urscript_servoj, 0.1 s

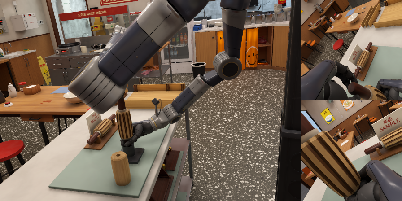R joints 17 14 -44 36 142 -37 -67, 482 21 82, 9 93 -34, 100 -9 0, 0, tips 17 36 123, 17 53 124, 6 45 62, -10 43 56, -22 42 51. L joints 29 52 -87 99 27 -71 45, 481 6 287, 0 1 -100, -91 41 0, 18, tips 15 -30 124, 24 -65 125, 6 -60 124, -10 -40 62, -21 -39 56. Torso joints 807. Base. Camera -45 722 581, 45 -82 -36, -89 -44 -12
servoj([0.2989, 0.2359, -0.7685, 0.6278, 2.4838, -0.6463, -1.1689]) # right
rq_move(255) # right
set_thumb([0.017, 0.036, 0.123]) # right
set_index([0.017, 0.053, 0.124]) # right
set_middle([0.006, 0.045, 0.062]) # right
set_ring([-0.010, 0.043, 0.056]) # right
set_little([-0.022, 0.042, 0.051]) # right
servoj([0.5008, 0.9138, -1.5180, 1.7259, 0.4777, -1.2386, 0.7792]) # left
rq_move(208) # left
set_thumb([0.015, -0.030, 0.124]) # left
set_index([0.024, -0.065, 0.125]) # left
set_middle([0.006, -0.060, 0.124]) # left
set_ring([-0.010, -0.040, 0.062]) # left
set_little([-0.021, -0.039, 0.056]) # left
set_torso([0.807])
set_base([0.000, 0.000, 0.0000])

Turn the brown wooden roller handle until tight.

servoj([0.3013, 0.2405, -0.7690, 0.6244, 2.4821, -0.6498, -1.1652]) # right
set_thumb([0.017, 0.049, 0.118]) # right
set_index([0.018, 0.044, 0.121]) # right
set_middle([0.006, 0.045, 0.063]) # right
set_ring([-0.010, 0.044, 0.055]) # right
set_little([-0.021, 0.041, 0.051]) # right
servoj([0.5867, 1.0091, -1.5573, 1.6595, 0.8624, -1.0037, 0.2362]) # left
rq_move(250) # left
set_thumb([0.016, -0.050, 0.117]) # left
set_index([0.022, -0.052, 0.121]) # left
set_middle([0.005, -0.054, 0.121]) # left
set_ring([-0.010, -0.040, 0.059]) # left
set_little([-0.021, -0.040, 0.054]) # left
set_base([0.000, 0.000, 0.0001])
